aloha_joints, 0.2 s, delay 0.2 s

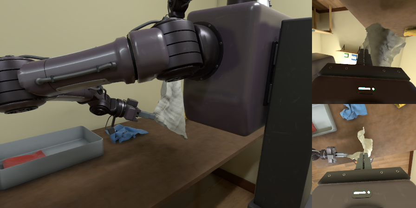R joints 159 32 -122 112 -78 48 -13, 417 -148 1258, 12 -1 -99, -14 -99 -1, 2. L joints 69 56 -89 110 -35 43 44, 372 9 1023, -32 -89 -32, 94 -34 0, 2. Torso joints 773. Base. Camera -203 531 1271, 70 -67 -25, -68 -73 2
[1.202, 0.975, -1.556, 1.913, -0.611, 0.744, 0.762, 0.02, 2.771, 0.557, -2.130, 1.947, -1.363, 0.841, -0.219, 0.02, 0.773, 0.000, 0.000, 0.000]

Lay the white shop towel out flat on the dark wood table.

[1.302, 1.027, -1.518, 1.994, -0.701, 0.647, 0.863, 0.00, 2.775, 0.531, -2.235, 1.879, -1.370, 0.912, -0.089, 0.00, 0.774, 0.000, 0.000, 0.000]
